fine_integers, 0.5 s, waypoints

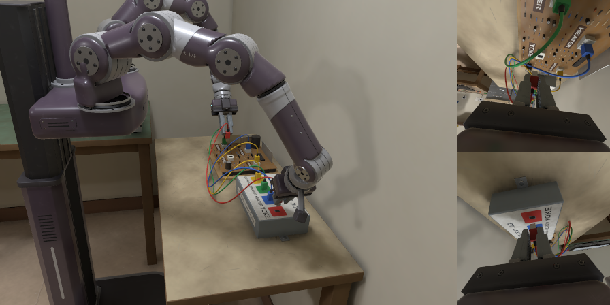R 492 -282 112, 0 63 -78, -100 -2 -1, 17. L 435 158 135, 1 -63 -78, 100 1 1, 17. Base. Camera 170 -1017 605, 21 88 -42, 98 -21 4
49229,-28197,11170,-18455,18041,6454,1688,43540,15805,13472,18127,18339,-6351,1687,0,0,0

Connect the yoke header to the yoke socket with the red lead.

49202,-28255,11188,-18525,18169,6342,0,43250,16234,9320,18263,18358,-6245,0,34,-35,-2
